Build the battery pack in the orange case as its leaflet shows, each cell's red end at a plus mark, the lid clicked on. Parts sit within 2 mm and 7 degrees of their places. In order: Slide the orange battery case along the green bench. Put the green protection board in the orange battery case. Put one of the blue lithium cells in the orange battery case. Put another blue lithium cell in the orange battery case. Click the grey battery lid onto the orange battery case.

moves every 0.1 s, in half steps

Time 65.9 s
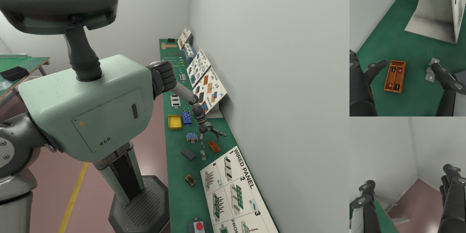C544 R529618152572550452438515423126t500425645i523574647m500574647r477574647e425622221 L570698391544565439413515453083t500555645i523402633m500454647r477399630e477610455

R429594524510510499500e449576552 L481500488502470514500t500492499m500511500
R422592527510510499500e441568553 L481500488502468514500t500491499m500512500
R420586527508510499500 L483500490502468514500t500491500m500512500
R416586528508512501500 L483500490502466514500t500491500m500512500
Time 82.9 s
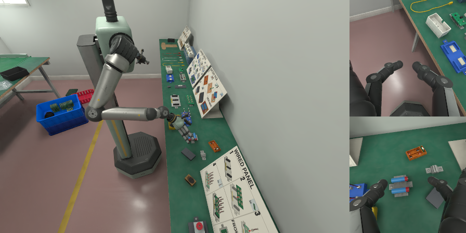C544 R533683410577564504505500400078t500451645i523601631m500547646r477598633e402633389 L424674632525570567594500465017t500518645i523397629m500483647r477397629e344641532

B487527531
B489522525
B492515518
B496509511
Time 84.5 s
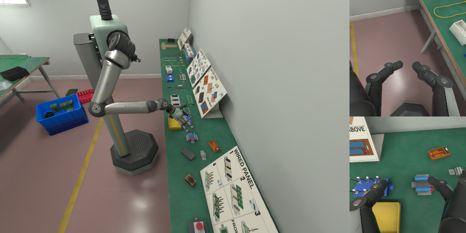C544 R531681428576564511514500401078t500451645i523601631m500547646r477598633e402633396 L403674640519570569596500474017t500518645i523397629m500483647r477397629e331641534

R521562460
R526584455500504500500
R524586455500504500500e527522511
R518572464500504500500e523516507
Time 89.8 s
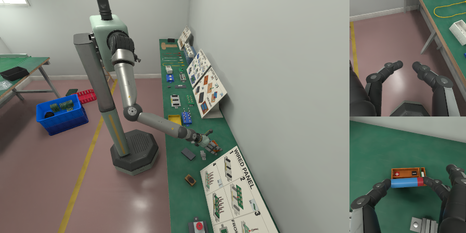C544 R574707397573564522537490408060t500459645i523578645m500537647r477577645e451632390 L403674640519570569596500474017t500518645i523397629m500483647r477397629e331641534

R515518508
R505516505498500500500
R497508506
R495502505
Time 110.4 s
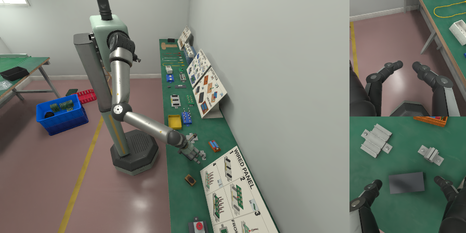C544 R532703379535587533570499429102t500439645i523602629m500559647r477599632e440621379 L403674640519570569596500474017t500518645i523397629m500483647r477397629e331641534

R473498487499496506500
R490498497
hold
hold
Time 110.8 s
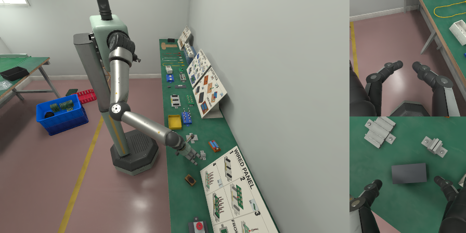C544 R529703378533588534571500430102t500439645i523602629m500559647r477599632e439620378 L403674640519570569596500474017t500518645i523397629m500483647r477397629e331641534

hold
hold
R505516505
R511534509
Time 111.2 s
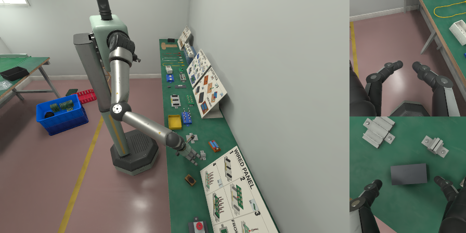C544 R529706378533588534571500430102t500439645i523602629m500559647r477599632e440621379 L403674640519570569596500474017t500518645i523397629m500483647r477397629e331641534

R513538512500498500500
R511534511
R507526509
R503522506
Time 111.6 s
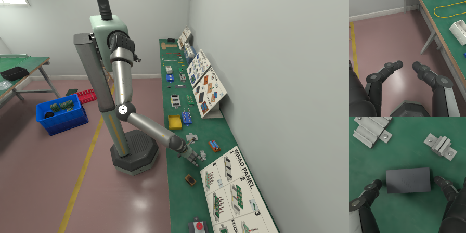C544 R532713380532588534572501430102t500439645i523602629m500559647r477599632e444623381 L403674640519570569596500474017t500518645i523397629m500483647r477397629e331641534

R502510504
hold
hold
Rt500503500m500498500r500504497
Rt500507500m500495500
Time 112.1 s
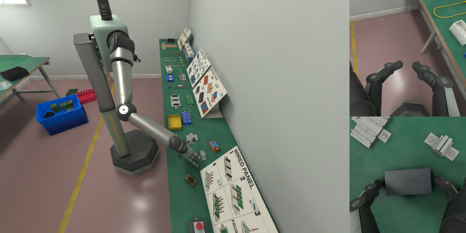C544 R532714380532588534572501430102t500440645i523602629m500559647r477600632e445624382 L403674640519570569596500474017t500518645i523397629m500483647r477397629e331641534

Rt500510500m500492500
Rt500510500m500490500
Rt500508500m500495500
Rt500497500m500499500
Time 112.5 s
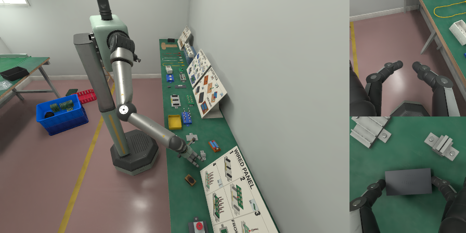C544 R532714380532588534572501430086t500448645i523602629m500552646r477603629e445624382 L403674640519570569596500474017t500518645i523397629m500483647r477397629e331641534

Rt500500501i500498502m500489501r500498502
Rt500507501i500495504m500479500r500495505
Rt500514501i500494505m500475499r500494505
Ri500494505m500479498r500493505
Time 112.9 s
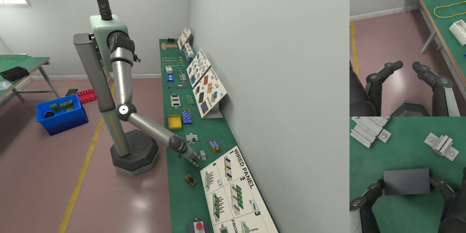C544 R532714380532588534572501430084t500446645i523598632m500548647r477599633e445624381 L403674640519570569596500474017t500518645i523397629m500483647r477397629e331641534

Rt500519499i500494505m500476497r500494505
Ri500493505r500493505
Ri500493504r500493504
Rt500517499i500493504m500475497r500494504
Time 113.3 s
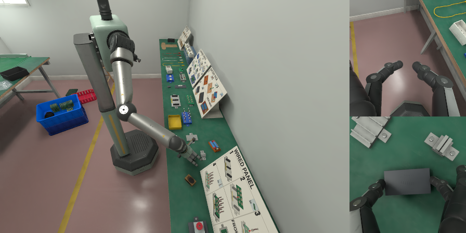C544 R532714380532588534572501430084t500447645i523590638m500549647r477590639e445624382 L403674640519570569596500474017t500518645i523397629m500483647r477397629e331641534

Ri500493504m500474497r500493504
R498496502i500493504r500493504
R500480502i500493504
R507462505500504500500i500493503r500494503
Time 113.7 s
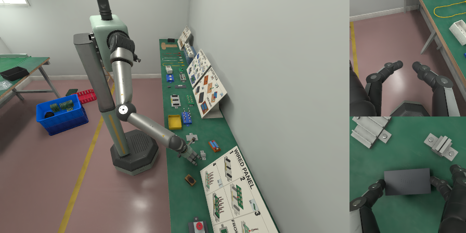C544 R532712380532588534572500430084t500447645i523582643m500549647r477584642e444623381 L403674640519570569596500474017t500518645i523397629m500483647r477397629e331641534

R537448514498512500500r500495502
R565446526498520500500
R594460536498530500500r500496502
R612480542498538500500
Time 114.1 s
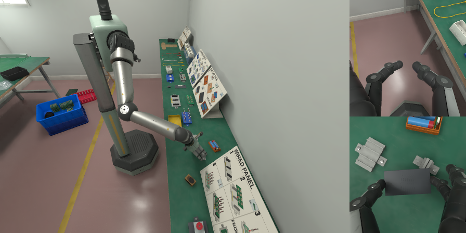C544 R545702385537589528561499421084t500448645i523577645m500549647r477579644e449624382 L403674640519570569597500474017t500518645i523397629m500483647r477397629e331641534

R614498544500538500500
R600510538500532500500
R575518529498522498500
R544522519498512498500
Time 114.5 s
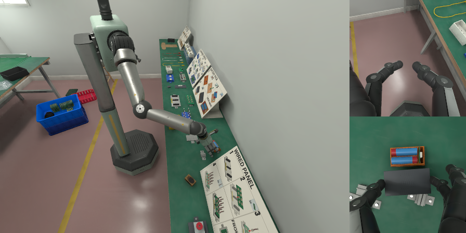C544 R565704392542589519541500409084t500447645i523577645m500549647r477577645e464627391 L403674640518570569596500474017t500518645i523397629m500483647r477397629e331641534

R517516510
hold
hold
hold
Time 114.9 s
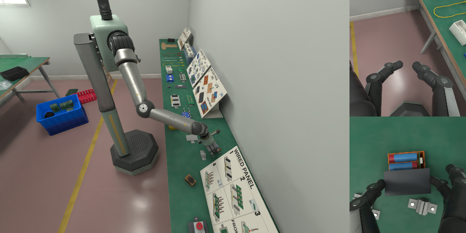C544 R569707393543589517538499408084t500447645i523577645m500549647r477577645e466628393 L403674640519570569596500474017t500518645i523397629m500483647r477397629e331641534

R519498508502502498500
R540500517502502496500
R546504522503500494500
R540506519
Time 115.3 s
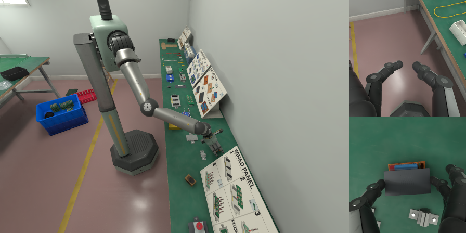C544 R575707395544588518538500407084t500447645i523577645m500549647r477577645e472628397 L403674640519570569597500474017t500518645i523397629m500483647r477397629e331641534

R523510511
R507512505500502498500
R498512502
R496508500
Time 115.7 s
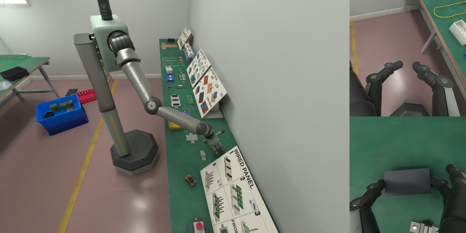C544 R580710397546587518537500407084t500447645i523577645m500549647r477577645e476628400 L403674640519570569596500474017t500518645i523397629m500483647r477397629e331641534

hold
hold
hold
R498502502t500525498i500501500m500463493r500501499
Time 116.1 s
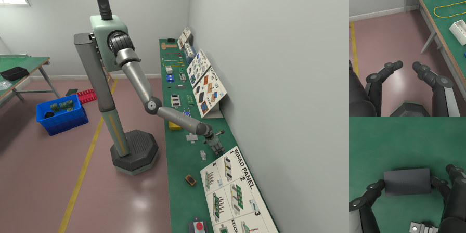C544 R580711397546587518537500407084t500447645i523577645m500549647r477577645e476628400 L403674640519570569596500474017t500518645i523397629m500483647r477397629e331641534

R498506502t500528498m500458491
R498508502500498500500t500529498m500458491
R498510502
R498514502i500499500
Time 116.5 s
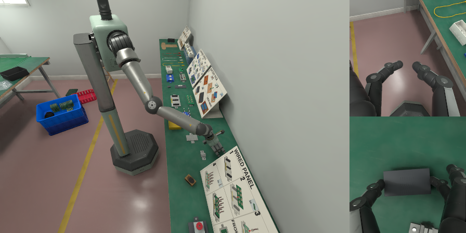C544 R580711397546587519538500407083t500447645i523579645m500548646r477578645e477628400 L403674640519570569596500474017t500518645i523397629m500483647r477397629e331641534

R498516504
R498518504
R498520502
R498522502
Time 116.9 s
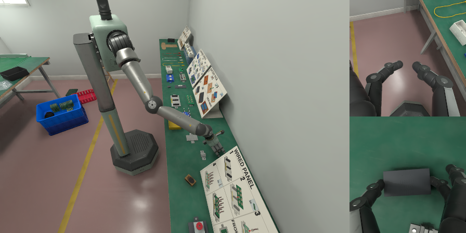C544 R580712397547586519538500407083t500447645i523577645m500548646r477578645e477628401 L402674641519570569596500474017t500518645i523397629m500483647r477397629e331641534

Rt500529498m500457491r500499501
hold
hold
R496516503
R496508503
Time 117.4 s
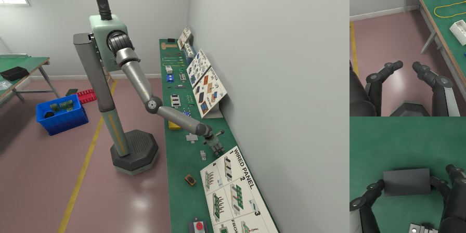C544 R580712397547586519538500407083t500447645i523577645m500548646r477577645e477628401 L403674641519570569596500474017t500518645i523397629m500483647r477397629e331641534

R496502503
R496498503
R496496503
hold
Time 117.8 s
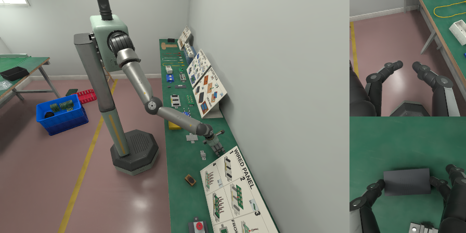C544 R580711397546587519538500407083t500447645i523577645m500548646r477577645e476628400 L403674640518570569596500474017t500518645i523397629m500483647r477397629e331641534

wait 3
Rt500517500m500473497
Rt500503500m500495500
Rt500499500m500501500
hold
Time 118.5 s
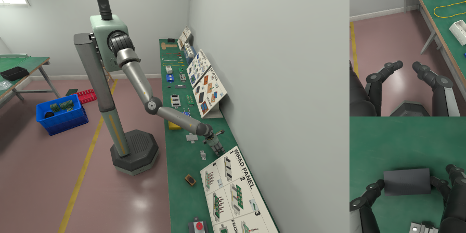C544 R580711397546587519538500407085t500446645i523577645m500549646r477577645e476628400 L403674640519570569596500474017t500518645i523397629m500483647r477397629e331641534

Rt500499500
Rm500500501
Rt500495500i500503499m500504500r500503499
Rt500488501i500513493m500512500r500513493
Rt500488500i500517491r500514492
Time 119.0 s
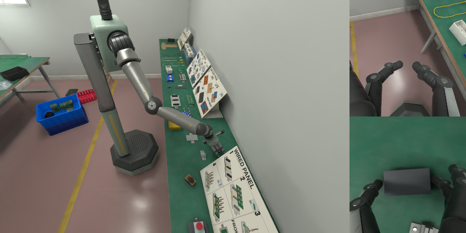C544 R580711398546587519538500407102t500437646i523585641m500558647r477585642e476628400 L403674640519570569596500474017t500518645i523397629m500483647r477397629e331641534

Rt500493500i500514492r500514492
R498490500t500498500i500511492r500513491
R492470499t500501500i500509493r500510492
R478450497t500502500r500507494
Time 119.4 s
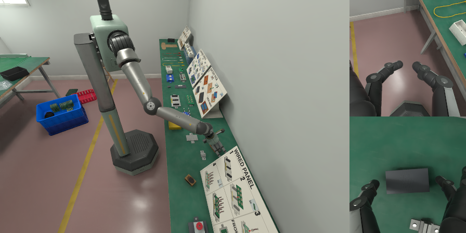C544 R579708397546587519538500407111t500434645i523600631m500562647r477599632e475628399 L403674640518570569596500474017t500518645i523397629m500483647r477397629e331641534

R450438494t500503500
R426430493i500501499
R414430492r500504496
R418436492
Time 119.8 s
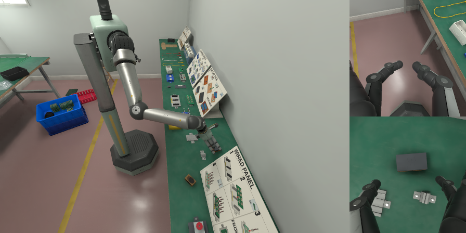C544 R563693396546587518538499407108t500436645i523602630m500562647r477600632e458629390 L403674640519570569596500474017t500518645i523397629m500483647r477397629e331641534

R434450494e443492473
R458468497502500502500r500503498e466492482
Re487494492
R496496500r500503497
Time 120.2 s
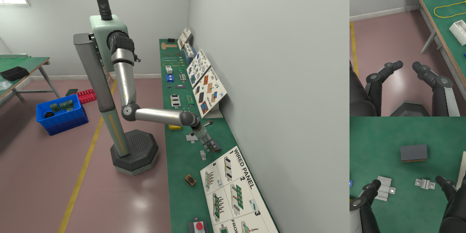C544 R556688395546587519538500407108t500436645i523602629m500562647r477601630e450628386 L403674640519570569596500474017t500518645i523397629m500483647r477397629e331641534

R500498502500500500500
R498498502r500501499
hold
hold
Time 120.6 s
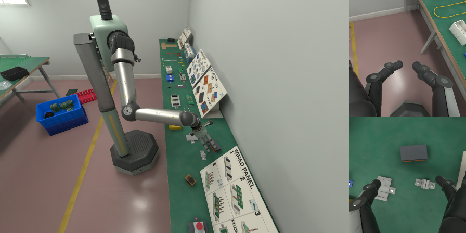C544 R556688395546587519538500407108t500436645i523602629m500562647r477603629e449628386 L403674640519570569596500474017t500518645i523397629m500483647r477397629e331641534

hold
hold
hold
hold
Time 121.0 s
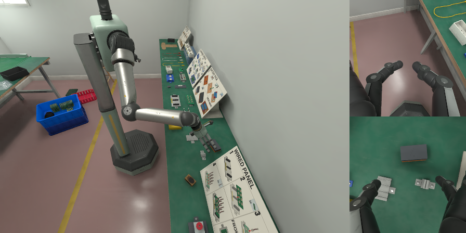C544 R556688395546587519538500407108t500436645i523602629m500562647r477603629e450628386 L403674640519570569596500474017t500518645i523397629m500483647r477397629e331641534

hold
hold
hold
hold
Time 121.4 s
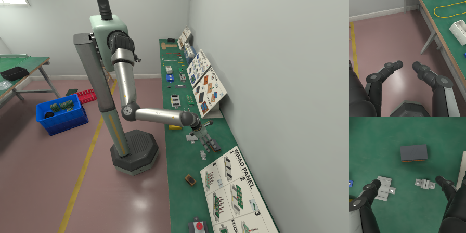C544 R556688395546587519538500407108t500436645i523602629m500562647r477603629e450628386 L403674640519570569596500474017t500518645i523397629m500483647r477397629e331641534

done
